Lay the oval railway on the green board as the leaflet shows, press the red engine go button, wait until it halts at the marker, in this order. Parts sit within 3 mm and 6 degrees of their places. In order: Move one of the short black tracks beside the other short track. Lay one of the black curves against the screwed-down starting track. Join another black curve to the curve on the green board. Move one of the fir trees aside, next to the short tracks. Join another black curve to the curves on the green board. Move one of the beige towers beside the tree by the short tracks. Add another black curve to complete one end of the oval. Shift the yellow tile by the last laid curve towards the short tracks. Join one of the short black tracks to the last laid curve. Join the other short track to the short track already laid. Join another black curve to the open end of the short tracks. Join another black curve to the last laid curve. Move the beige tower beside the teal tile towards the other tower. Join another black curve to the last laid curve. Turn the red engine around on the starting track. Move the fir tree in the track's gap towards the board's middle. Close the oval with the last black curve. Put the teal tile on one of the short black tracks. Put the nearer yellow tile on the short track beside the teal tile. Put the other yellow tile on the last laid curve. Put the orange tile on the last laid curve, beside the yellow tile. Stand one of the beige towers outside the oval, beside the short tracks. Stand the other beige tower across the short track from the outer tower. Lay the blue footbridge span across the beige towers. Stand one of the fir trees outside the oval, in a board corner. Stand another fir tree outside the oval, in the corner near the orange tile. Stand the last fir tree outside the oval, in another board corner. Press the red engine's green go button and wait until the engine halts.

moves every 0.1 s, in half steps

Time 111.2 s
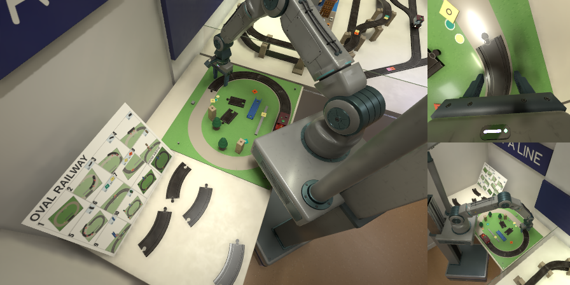C560 R517702461500600499430500572066e555577417

hold
hold
hold
R499474493500496500500
R494448481500488500500
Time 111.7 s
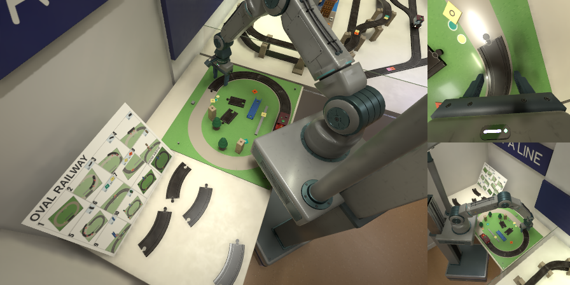C560 R517700460499600499429500570066e556576417

R485436451500466500500
R476448419500444500500
R468468399500432500500
R468488394501428498500
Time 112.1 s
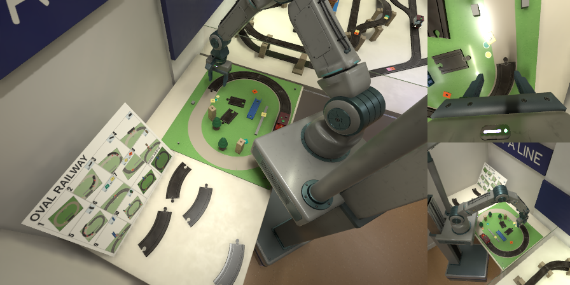C560 R513691447499600499410500544066e556564410

R472508403501434498500
R475520416500442500500
R482530440500460500500
R490534463500476500500
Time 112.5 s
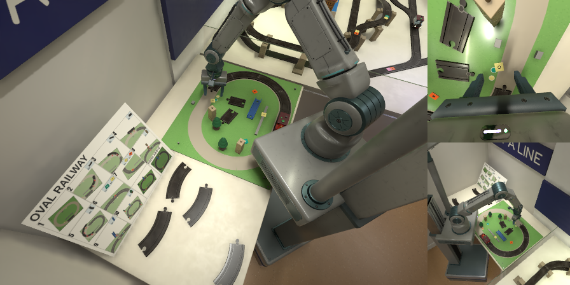C560 R508695429500600500400500504066e552562406

R496526482500488500500
hold
hold
hold
hold
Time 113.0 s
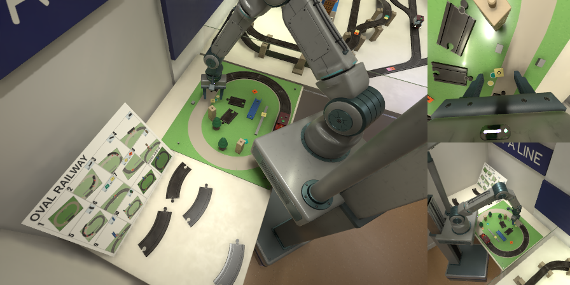C560 R508697427500600500400500500066e550564406

R499510502500502500474
R501520503
R501524503
R500522500
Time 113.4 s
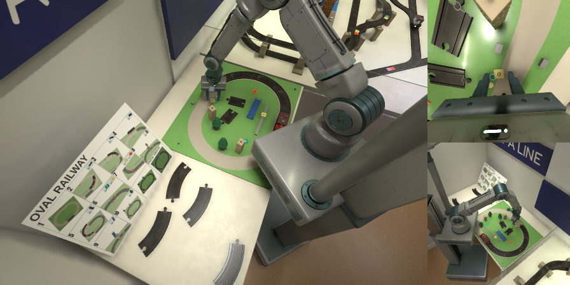C560 R508700428500600500400500501040e549567407

R500516500
R500510500
R500504500
hold
hold
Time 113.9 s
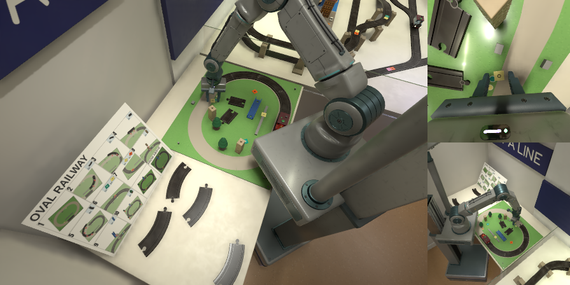C560 R508703428500600500400500501040e548568407

R498502499500500500476
hold
hold
hold
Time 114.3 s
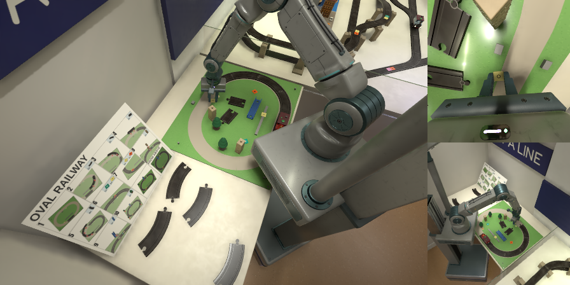C560 R508703428500600500400500501022e548568407

hold
hold
R504486497e504488493
R510472494e510474490
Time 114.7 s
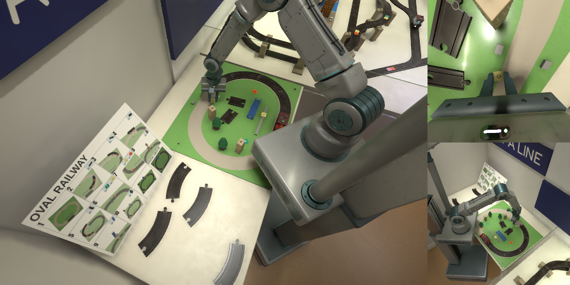C560 R508701427500600500400500501022e548568407

R524474485498498499500e513470489
R536488479
R534506480
R523512487
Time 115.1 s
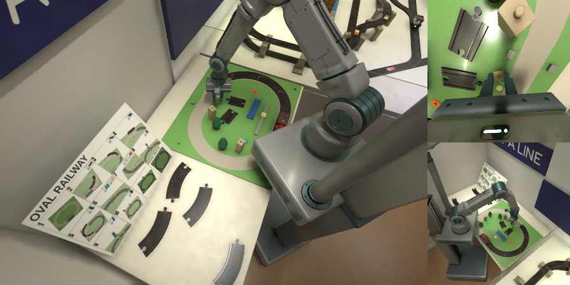C560 R514699424501600499400501500022e550563405

R510512494
hold
hold
hold
R501504498
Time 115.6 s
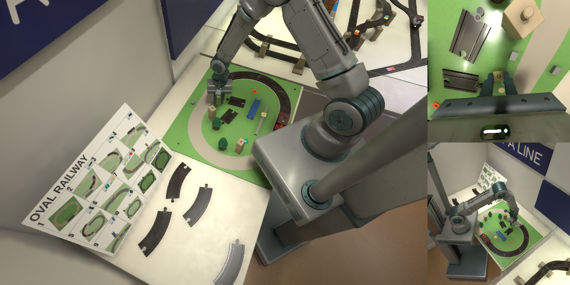C560 R515700423501600499400501500022e550563405

R501510498
R501510498
R500508500
hold
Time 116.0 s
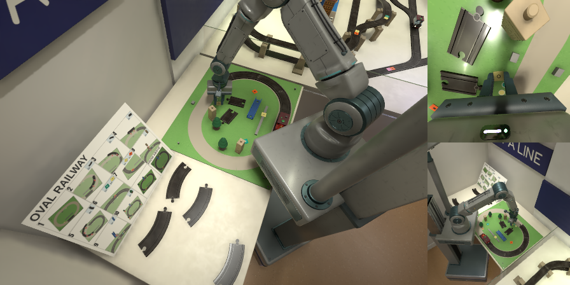C560 R515702423501600499400501500022e549565406

hold
hold
R500500500500502500514
hold
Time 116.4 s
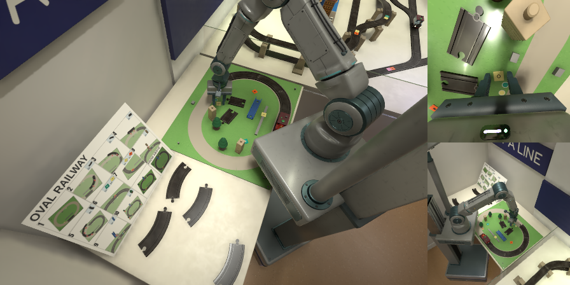C560 R515702423501600499400501500035e549565406

R500500500500500500500
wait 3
R504478497500502500500
R506456492500508500500
R517442473502526501500
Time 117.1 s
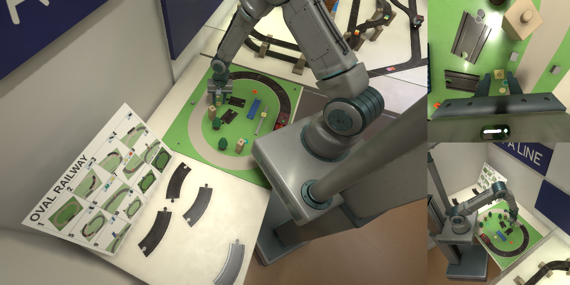C560 R515698423501600499400501503036e551561404

R528448452500544500500
R536468438501556498500
R539488437501558498500
R536506442500554500500
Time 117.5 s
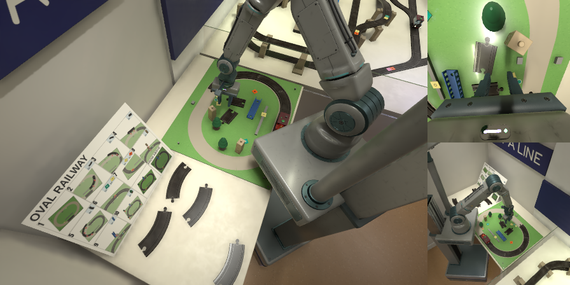C560 R522691412501600500407501537036e551551394

R530514453500546500500
R522524467500534500500
R511528479500520500500
R506522489500510500500
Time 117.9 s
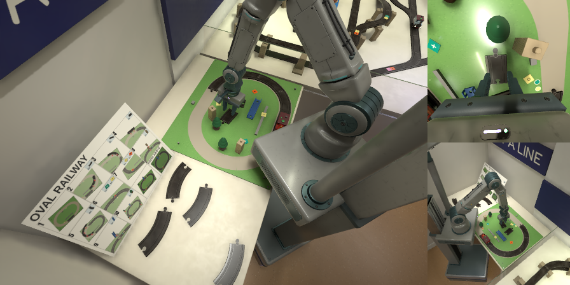C560 R526695405500600500419500558036e547552390

hold
hold
hold
R502500501500498500534
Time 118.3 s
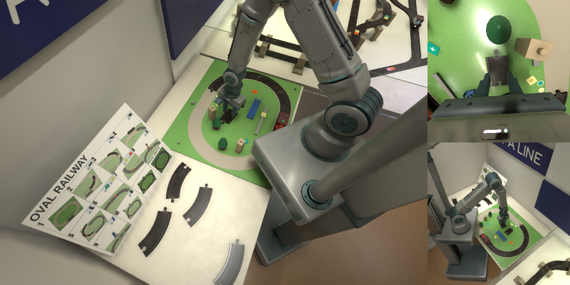C560 R527697404500600500420500560036e546553390

R503500499
R503508499
R501518498
R500524500
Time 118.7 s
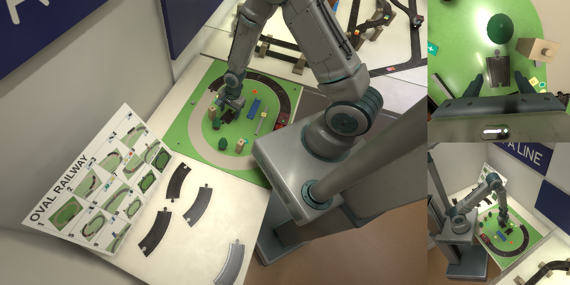C560 R527699403500600500420500560070e545554391

R500522500
R499516502
R500510500
hold
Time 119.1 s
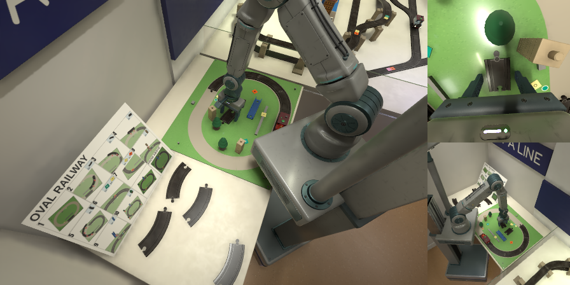C560 R527702404500600500420500560070e543557392

R502502501
hold
hold
hold
R501498498500498500472
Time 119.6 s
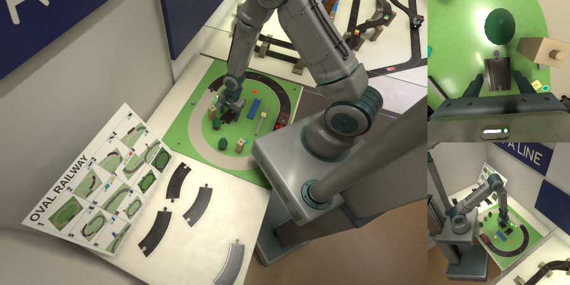C560 R527702404500600500420500560070e543557392

hold
hold
hold
hold
hold
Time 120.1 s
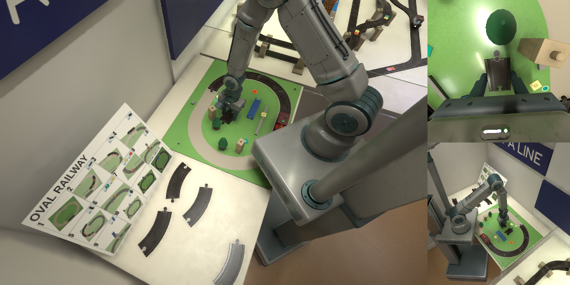C560 R527702404500600500419500559051e543557392

R500468500
R500432500
R500394500
R497380505498500499500
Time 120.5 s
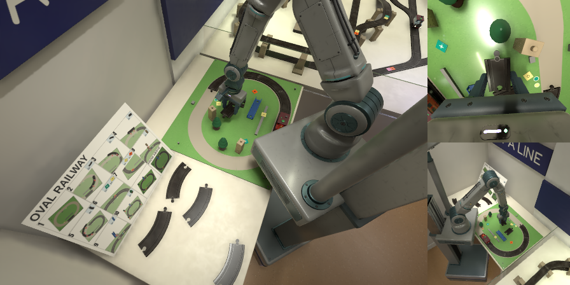C560 R527687404500600500419500559051e550548388

R475396534498494499500e559442475
R452428568498488499500
R430468596498480499500
R421500610498478499500
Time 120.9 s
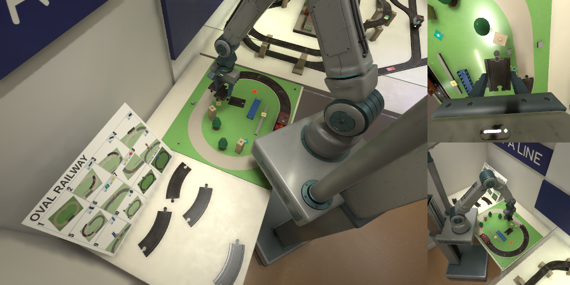C560 R517674418501600499414501551051e558542388

R424538607500480500500
R431568595502482501500
R450590568501486503500
R467594544501490503500
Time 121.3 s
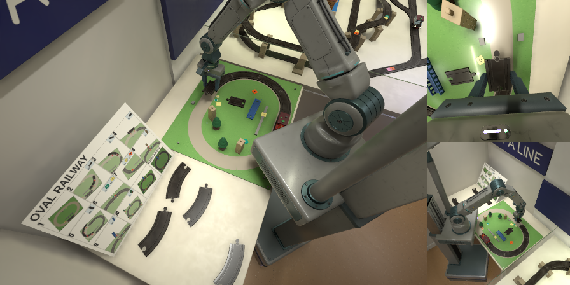C560 R504688435501600498409502540051e550559402

R484584521
R493564510
R497536501
hold
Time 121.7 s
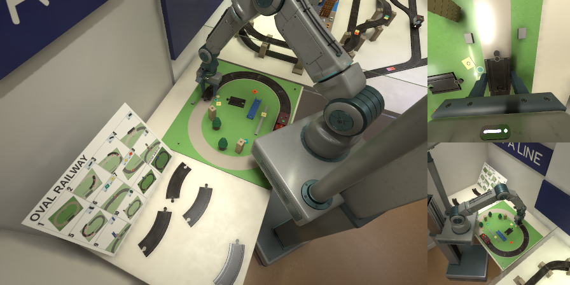C560 R503699437501600499408501539051e546570407

R501502498
hold
hold
hold
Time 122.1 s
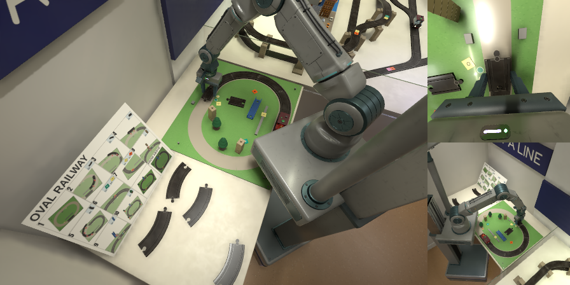C560 R503699437501600499408501539051e546570407

R500502500502500501500
R500504500502498501500
R500506500
R500506500
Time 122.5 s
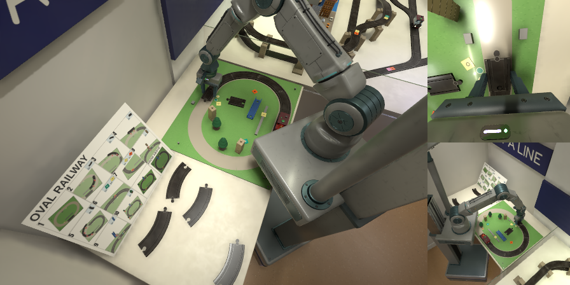C560 R503700437500600500408500539051e546570407

R500508500
R500510500
R502510501501500498500
R502506501499500497500
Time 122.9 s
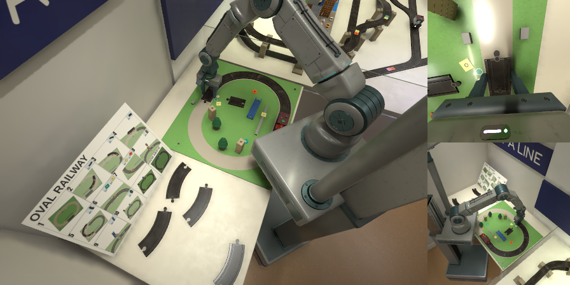C560 R503702437500600500408500539051e545572407

hold
hold
R500502500500500500519
hold
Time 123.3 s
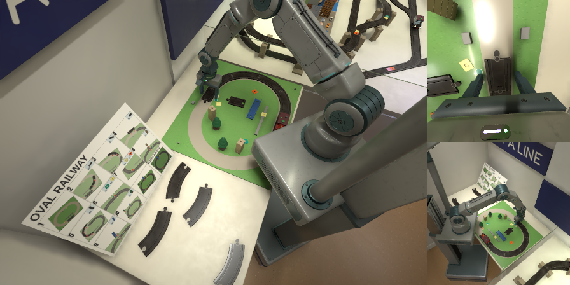C560 R503702437501600500408501539070e545572407

R500500500
hold
hold
hold
R505478498500506500500
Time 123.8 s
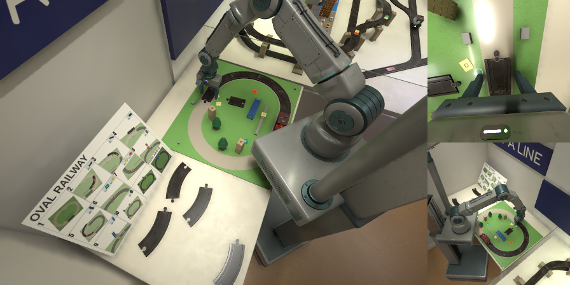C560 R503702437501600500408501539070e545572407

R514456496500516500500e509460480
R532446490500534500500
R550456484500552500500
R562468481500564500500
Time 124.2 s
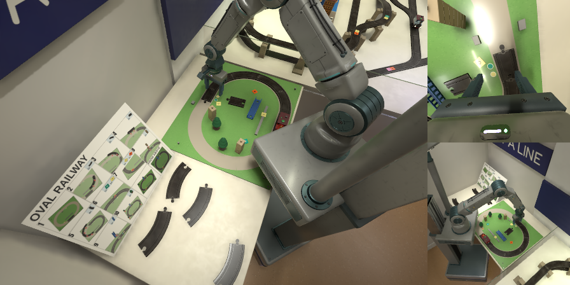C560 R510693434501600500422501562070e548563402

R566478479500568500500
R566486479500568500500
R566492479500568500500
R568498480500568500500
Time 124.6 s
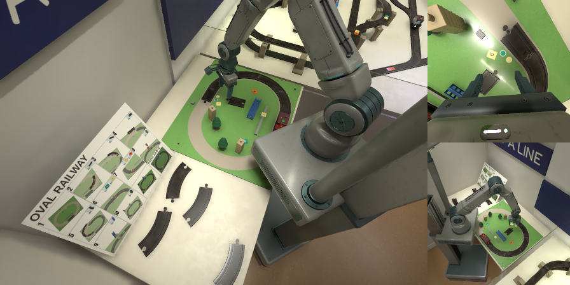C560 R523690430500600500460500591070e551555398

R568502480498568499500
R565508480498568499500
R562510481500566500500
R558514481500560500500
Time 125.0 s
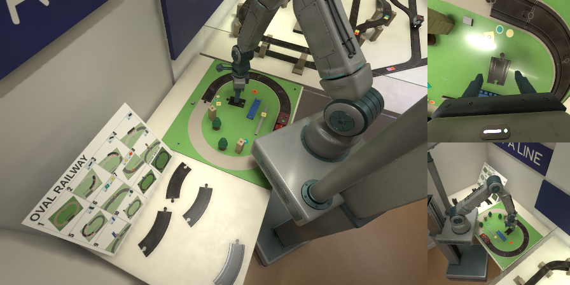C560 R535691427500600500500500600070e554551397

R550516484500550500500
R535524489500536500500
R523528492501524498500
R512520495
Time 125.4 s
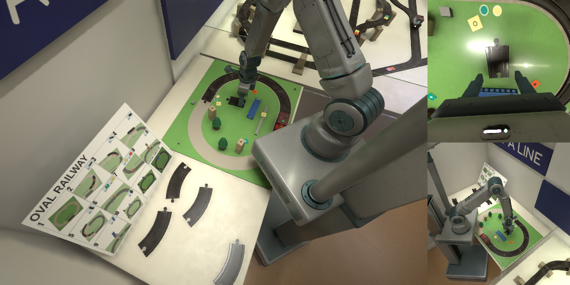C560 R543696424501600500529500596070e555553399

R504506497500504500500
hold
hold
hold
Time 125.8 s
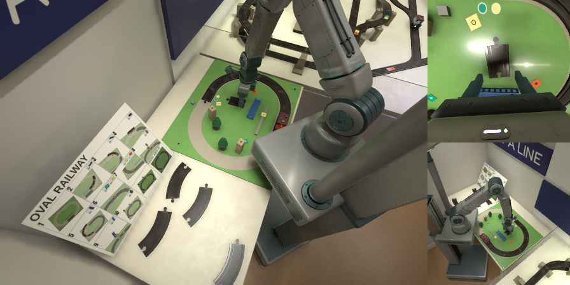C560 R543696424501600500530500595070e555553400

R499510502
R501520503
R501526503
R500522500
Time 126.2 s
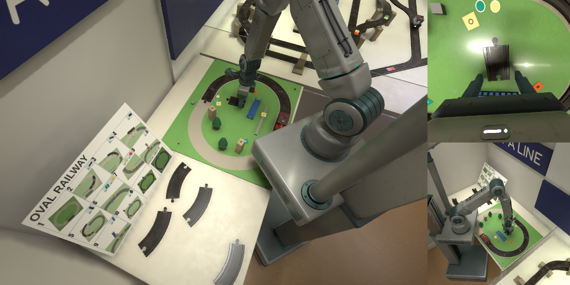C560 R543700424501600500530500595070e554556402

R500516500
R502510501
hold
hold
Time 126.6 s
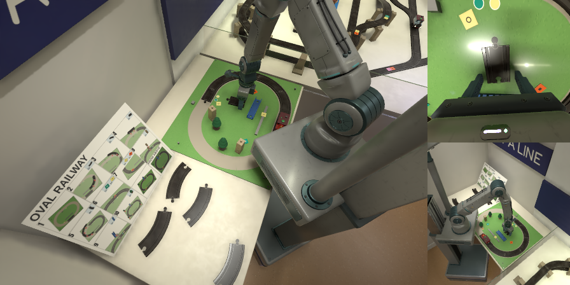C560 R543702424501600500530500595070e553558403

hold
R500500500500500500472
hold
hold
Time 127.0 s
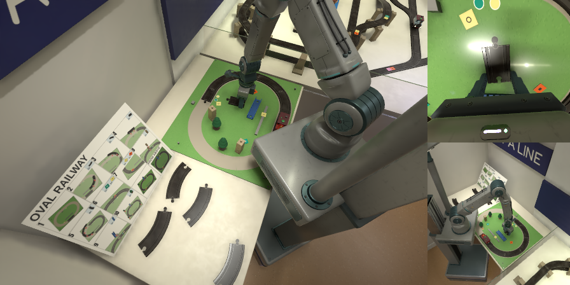C560 R543702424500600500530500595051e553558403

hold
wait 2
R493476501500494500500
R484454500500486500500
R462446500500466500500
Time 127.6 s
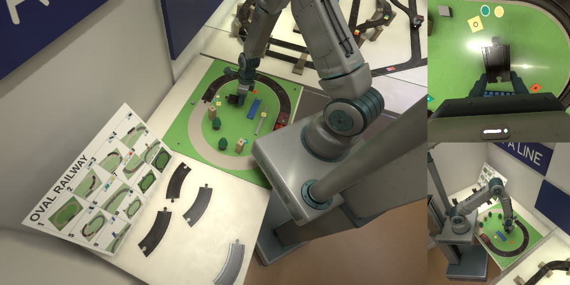C560 R542698424500600500526500597051e554555401

R443456497498448499500e482478461
R428470500498436499500
R423478500500432500500
R426488499500430500500
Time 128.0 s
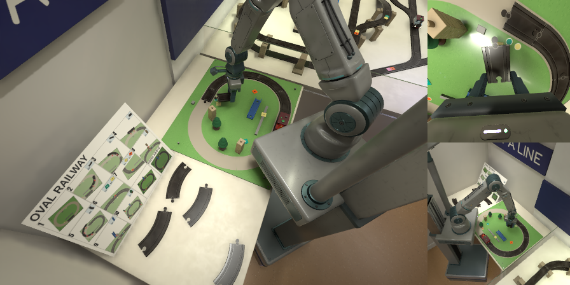C560 R527690424501600500479501598051e550552394

R426494499500432500500
R423500500500432500500
R423504500500432500500
R428510500500434500500
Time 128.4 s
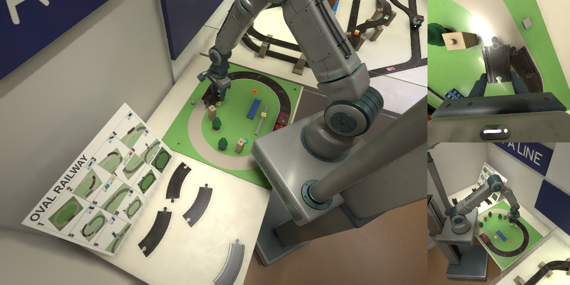C560 R512690424502600499436501577051e546556395

R428516500499436502500
R435522499499442502500
R445526500500450500500
R462530500502464501500
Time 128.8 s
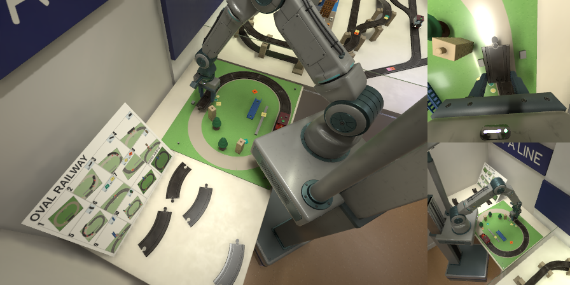C560 R499695424502600499412502547051e542563398

R476532498502478501500
R489524499499490502500
hold
hold
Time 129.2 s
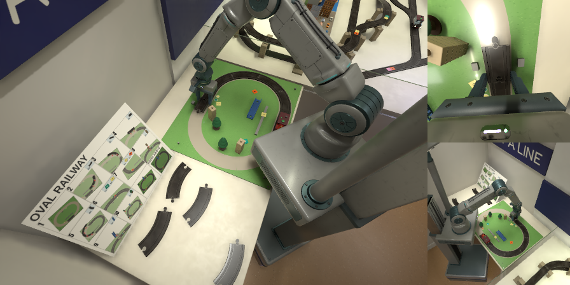C560 R497699424501600499409501540051e540568399

hold
R500502500
R502506501
R502508501
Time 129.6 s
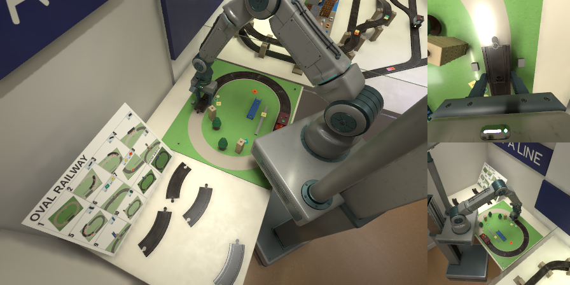C560 R497700424501600499409501541051e540568399

R501508498
R500508500
R500510500
R500508500
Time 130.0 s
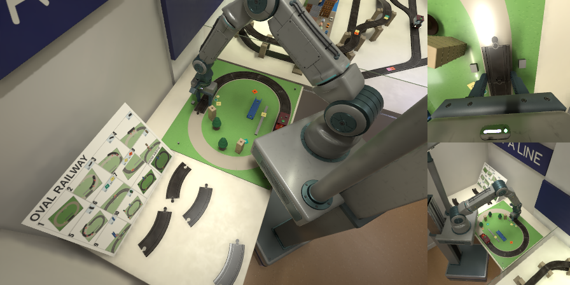C560 R497702424501600499409501541051e539569400

R500506500
R500502500
hold
hold
R500500500501500498519
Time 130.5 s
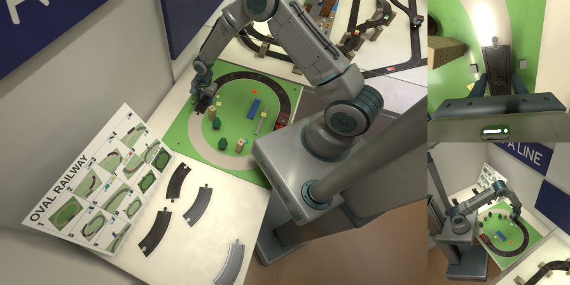C560 R497702424501600499409501541051e539570400

hold
hold
hold
hold
hold
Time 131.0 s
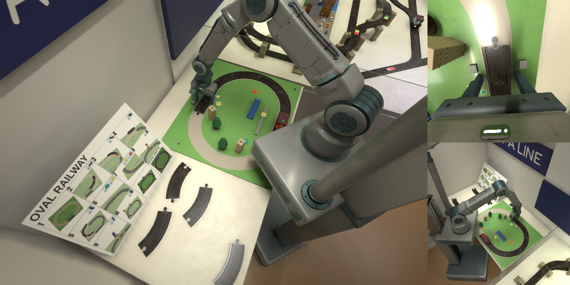C560 R497702424502600500409502541070e539570399

R500472500
R501440498
R498404490e529432472
R497390476e531422460
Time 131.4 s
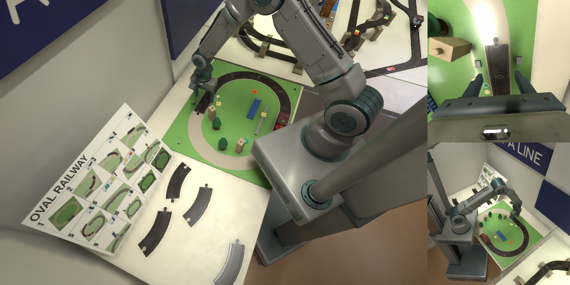C560 R497692423502600500409501541070e542562397

R485396444499498502500e523424444
R478420411498496499500
R470456382498496499500
R466484373500496500500
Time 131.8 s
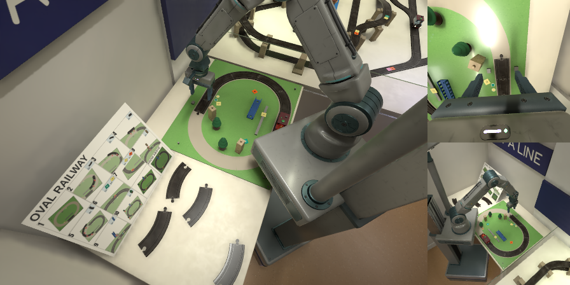C560 R493675407501600500408501539070e545549384

R464498367500496500500
R465500366501496498500
R465500366500496500500
R465502366500496500500
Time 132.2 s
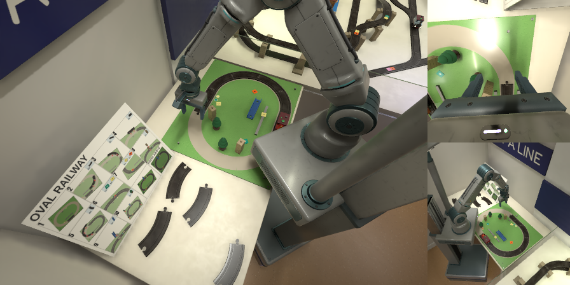C560 R486675380501600500407501536070e539547370

R466506368500496500500
R466512368500496500500
R466520368500496500500
R465528370498496499500e462526423
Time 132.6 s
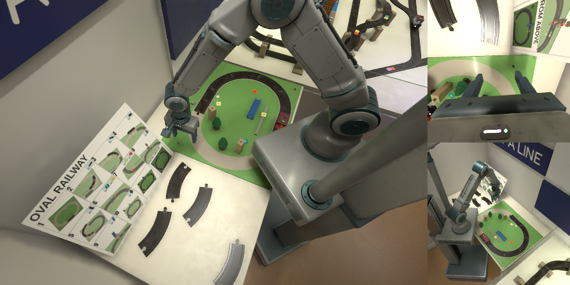C560 R479677354501600501406501534070e533549355

R468540374498496499500e459538424
R470552382499496502500
R475564403
R481568426500498500500
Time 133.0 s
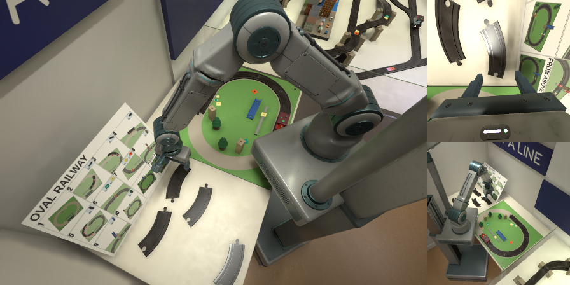C560 R473687330501600501405501531070e524558341

R487564457
R493552478
R498530495
R500512500499498502500
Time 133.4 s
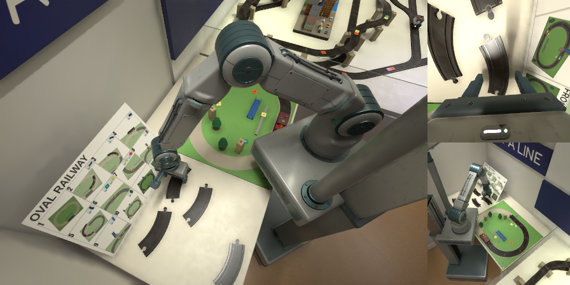C560 R472698324502600501405502531070e519566336

hold
hold
R502498501
R503504499
R501514498500502500500
